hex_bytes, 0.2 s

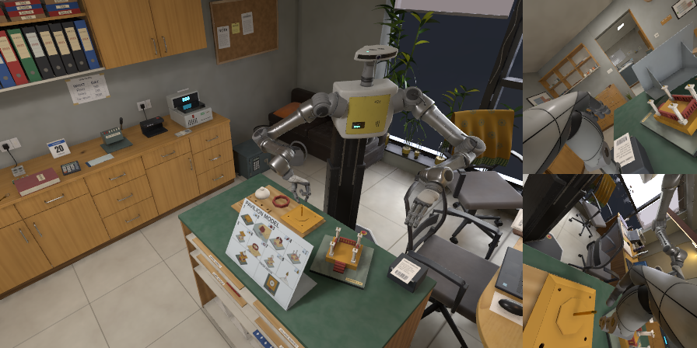R 162 1032 1279, 8 92 -39, 98 0 18, 10, tips 15 31 134, 17 69 135, 7 47 80, -11 44 71. L 602 951 1012, -29 91 -30, 62 42 66, 104, tips 9 10 133, 25 -112 135, 6 -113 135, -11 -113 131. Base. Camera 1183, -3 56 83, 100 5 0

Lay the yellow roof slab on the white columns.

822806839800800800E69800800800800800800800800800800800800800800800800800800000800800800800800800800800800800800800800800800
